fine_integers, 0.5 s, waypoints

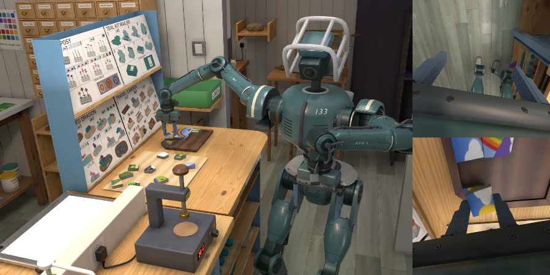R 50 -743 74, 0 0 -100, -41 91 0, 40. L 537 215 211, 0 0 -100, 0 -100 0, 110. Base. Camera 1554 583 886, -74 -54 -39, -57 82 -5
4957,-74319,7388,-6547,30719,74,4025,53701,21528,21080,31407,23,2,11000,0,0,0

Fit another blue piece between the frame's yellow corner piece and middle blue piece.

1747,-76617,6034,-4444,31086,-57,3691,53713,21527,21073,31414,20,6,11000,-9,-1,0
